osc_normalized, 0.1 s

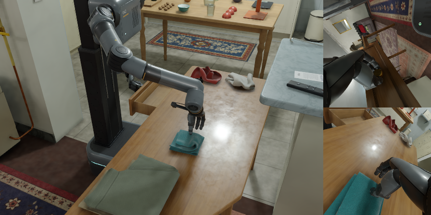R 589 -331 762, -1 -16 -99, 0 99 -16, 42, tips 17 19 123, 26 76 124, 6 78 124, -15 77 121. L 119 105 633, 96 -5 -29, 5 100 -1, 14, tips 16 -28 123, 25 -63 125, 6 -54 125, -13 -53 121. Base. Camera 884 -1415 1657, -32 76 -57, 93 38 -1

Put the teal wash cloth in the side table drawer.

[-0.002, 0.000, -0.031, 0.000, 0.000, 0.000, 0.21, -0.003, -0.051, 0.009, 0.003, 0.020, 0.003, 0.000, 0.000, 0.000, 0.000, 0.000, 0.000, 0.000, 0.000, 0.000, 0.000, 0.000, 0.000, 1.00, 0.000, 0.000, 0.000, 0.000, 0.000, 0.000, 0.000, 0.000, 0.000, 0.000, 0.000, 0.000, 0.000, 0.000, 0.000]
